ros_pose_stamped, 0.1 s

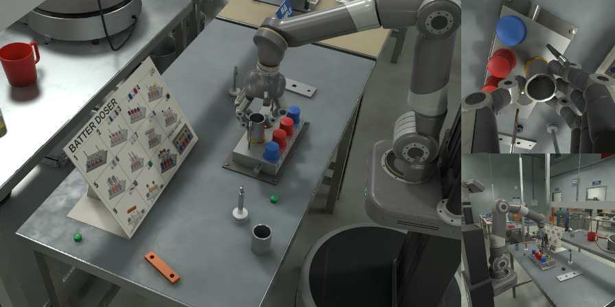R 501 5 943, 8 1 -100, 99 15 8, 44, tips 0 -31 175, 30 22 176, 0 36 179, -30 22 177. Base. Camera 352 1274 2017, 13 -71 -69, -98 -20 3
pose: {position: {x: 0.5013, y: 0.0047, z: 0.9428}, orientation: {x: 0.651, y: 0.758, z: 0.028, w: 0.026}}
gripper: {position: 0.0439}
thumb: {thumb_x: 0.0000, thumb_y: -0.0308, thumb_z: 0.1754}
index: {index_x: 0.0303, index_y: 0.0224, index_z: 0.1764}
middle: {middle_x: 0.0000, middle_y: 0.0363, middle_z: 0.1790}
ring: {ring_x: -0.0303, ring_y: 0.0224, ring_z: 0.1765}
base: {forward: 0.0000, left: 0.0000, turn_left: 0.000}

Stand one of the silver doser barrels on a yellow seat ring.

pose: {position: {x: 0.5013, y: 0.0047, z: 0.9425}, orientation: {x: 0.651, y: 0.758, z: 0.028, w: 0.027}}
gripper: {position: 0.0478}
thumb: {thumb_x: 0.0000, thumb_y: -0.0337, thumb_z: 0.1755}
index: {index_x: 0.0303, index_y: 0.0249, index_z: 0.1764}
middle: {middle_x: 0.0000, middle_y: 0.0391, middle_z: 0.1790}
ring: {ring_x: -0.0303, ring_y: 0.0248, ring_z: 0.1765}
